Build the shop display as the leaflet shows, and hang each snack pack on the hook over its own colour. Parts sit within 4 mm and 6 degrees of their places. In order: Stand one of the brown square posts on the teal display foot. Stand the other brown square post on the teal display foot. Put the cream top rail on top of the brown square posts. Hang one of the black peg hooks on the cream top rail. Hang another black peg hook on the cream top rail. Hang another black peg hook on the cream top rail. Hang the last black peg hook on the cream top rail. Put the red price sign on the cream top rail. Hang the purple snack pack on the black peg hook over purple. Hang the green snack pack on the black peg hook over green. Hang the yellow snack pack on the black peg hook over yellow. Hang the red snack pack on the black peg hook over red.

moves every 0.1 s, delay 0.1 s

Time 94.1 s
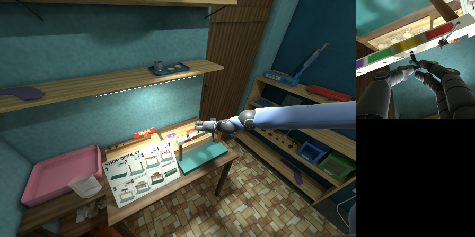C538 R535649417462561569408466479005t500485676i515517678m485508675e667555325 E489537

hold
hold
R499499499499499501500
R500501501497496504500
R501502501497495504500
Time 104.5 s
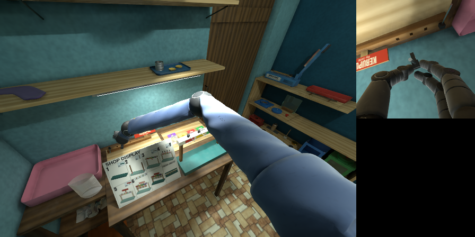C538 R396682435460558571409468475004t500485676i515517678m485507676e535576380 E489537

R557466505504500502500e558472508
R558469505504500502500e558472505
R559472504505500502500e556471502
R560473504505500502500e557472499
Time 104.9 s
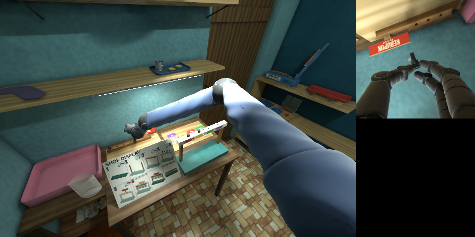C538 R420668438459552575410466473005t500485676i515517678m485507676e560564382 E489537

R561476502503500502500e557472496
R562478501502500502500t500505498i500490497m500501500e558473492
R562481500502500501500e557479490
R564483499e559481486
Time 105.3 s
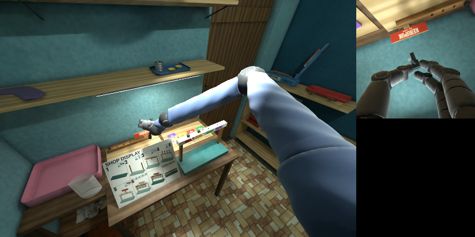C538 R446658439457547577411465472005t500485676i515517678m485507676e584552379 E489537

R564485497e558481483
R564487496e558485480
R563487495499500499500e560486476
R564489493497500498500e561487472
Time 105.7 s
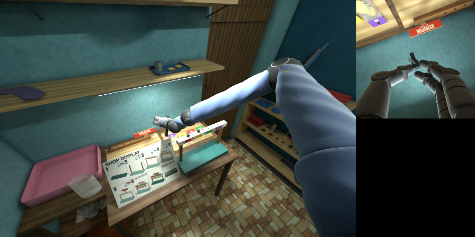C538 R473652438457547577411465472005t500485676i515517679m485508676e609544371 E489537

R564490492496500498500e558487469
R564490492496501498500e558489466
R563491491496501497500e556490463
R563491491495500497500e556490459
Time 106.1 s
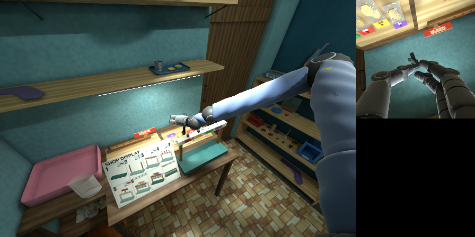C538 R501648435459552575410466474005t500485676i515517679m485508676e633538356 E489537

R563492490495500497500e554493456
R563492490496500497500e553496453
R563494489496500498500e551501450
R562494489496500498500e550505447
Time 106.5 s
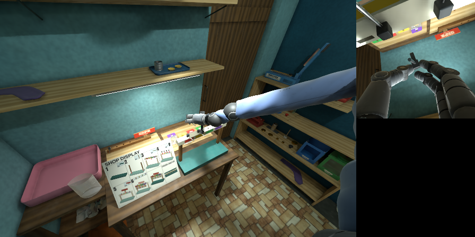C538 R528645431461558572408468475005t500485676i515517679m485508676e656536337 E489537

R557497489e547516447
R548498490e541527450
R534503493499500499500e530529461
R519507496e515522480
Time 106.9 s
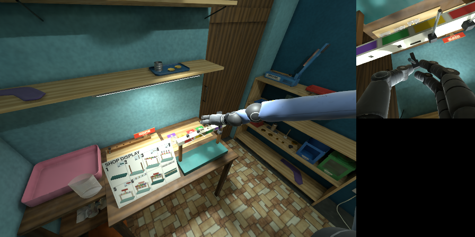C538 R550645427461560570408469476005t500485676i515517679m485508676e672546317 E489537

R506508499e505514494
R501506499e504510495
R500503498e503512496
Re503510496
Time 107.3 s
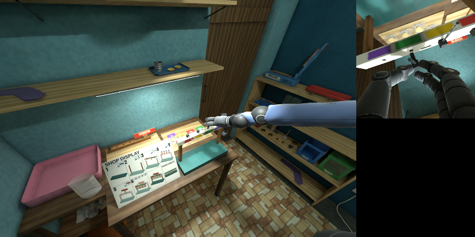C538 R554649426462561569408469476005t500485676i515517679m485508676e674550315 E489537

hold
hold
hold
hold
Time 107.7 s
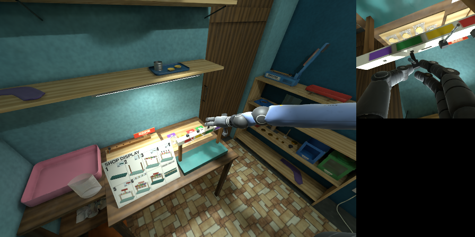C538 R554648427462561569408469476005t500485676i515517679m485508676e674551315 E489537

hold
hold
R498498498
hold
